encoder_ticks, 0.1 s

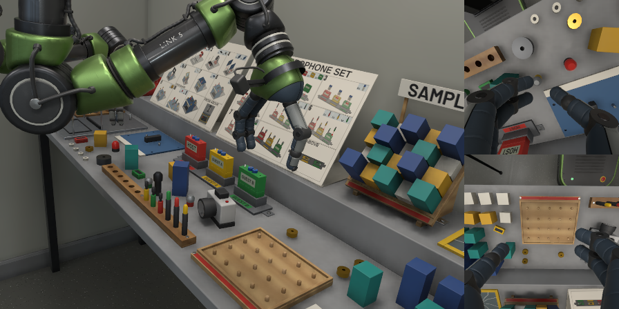R joints 24 -13 135 -34 -98 -132, 328 -398 272, 0 0 -100, -10 99 0, 83, tips 0 -50 145, 12 50 147, -12 50 147. L joints 10 -19 116 -28 -75 -126, 365 308 125, -3 -8 -100, 48 87 -8, 20, tips 0 19 145, 12 -19 147, -12 -18 147. Torso joints 824. Base. Camera -110 -848 501, 59 73 -36, 79 -60 8
2319,1903,3590,1657,929,541,83,0,-50,145,12,50,147,-12,50,147,2156,1836,3365,1734,1196,615,20,0,19,145,12,-19,147,-12,-18,147,824,0,0,2048

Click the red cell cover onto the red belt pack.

2319,1903,3590,1656,929,541,83,0,-50,145,12,50,147,-12,50,147,2326,1830,3363,1773,1255,507,21,0,20,145,12,-19,147,-12,-18,147,824,0,0,2048
